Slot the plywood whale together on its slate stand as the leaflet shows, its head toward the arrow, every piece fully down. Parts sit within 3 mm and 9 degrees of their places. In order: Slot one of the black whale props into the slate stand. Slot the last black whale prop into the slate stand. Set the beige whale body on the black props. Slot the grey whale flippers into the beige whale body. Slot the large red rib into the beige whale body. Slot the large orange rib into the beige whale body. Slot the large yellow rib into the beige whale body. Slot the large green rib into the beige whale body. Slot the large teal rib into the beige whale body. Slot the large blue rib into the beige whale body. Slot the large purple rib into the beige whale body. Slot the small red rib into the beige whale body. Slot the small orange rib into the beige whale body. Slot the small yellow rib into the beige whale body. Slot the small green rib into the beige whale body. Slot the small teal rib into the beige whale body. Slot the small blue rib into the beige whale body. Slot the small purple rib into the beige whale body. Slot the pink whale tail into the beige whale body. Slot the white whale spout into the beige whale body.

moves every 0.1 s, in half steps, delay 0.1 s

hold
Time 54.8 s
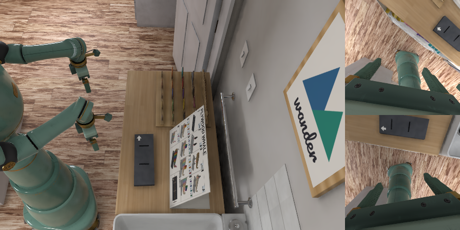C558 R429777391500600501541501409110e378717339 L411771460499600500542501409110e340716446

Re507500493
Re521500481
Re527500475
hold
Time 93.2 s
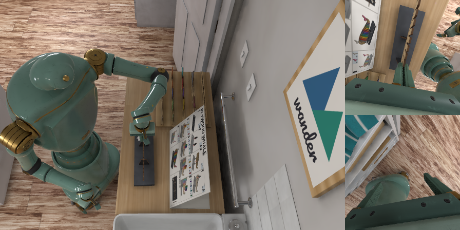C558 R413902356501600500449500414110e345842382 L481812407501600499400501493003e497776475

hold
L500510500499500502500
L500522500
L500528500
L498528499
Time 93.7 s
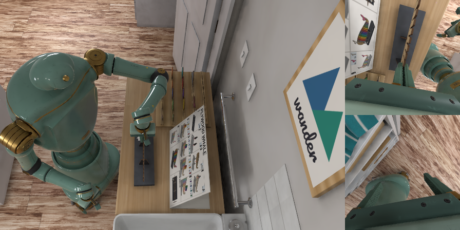C558 R413902356501600500449500414110e345842382 L481814407500600499400500493003e496779476

L498534499
L500538500e490540503
L499532502
L499518502
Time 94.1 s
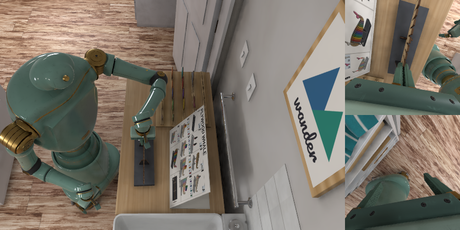C558 R413902356501600500449500414110e345842382 L481823407500600499400500493003e494787476

L500508500
L500502500
hold
hold
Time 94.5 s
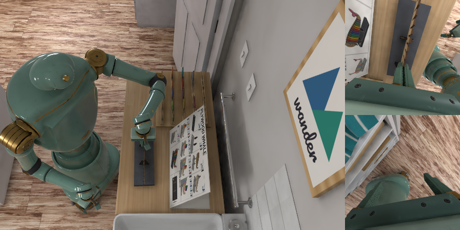C558 R413902356501600500449500414110e345842382 L481825407500600499400500493003e494788476

hold
hold
L499498502
hold
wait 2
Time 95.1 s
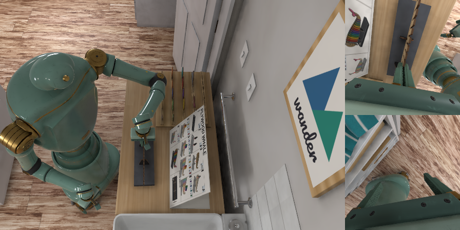C558 R413902356501600500449500414110e345842382 L481824407500600499400500493003e494788476

L499500502500500500515
L499500502500500500513
hold
hold
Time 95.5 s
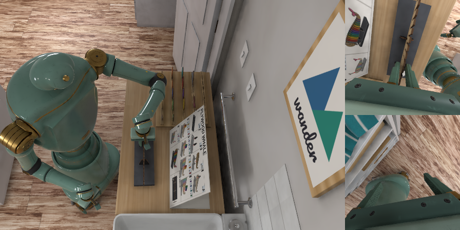C558 R413902356501600500449500414110e345842382 L481825407500600499400500493016e494788477

L500486500
L502464501
L511450520500500500510
L526448550
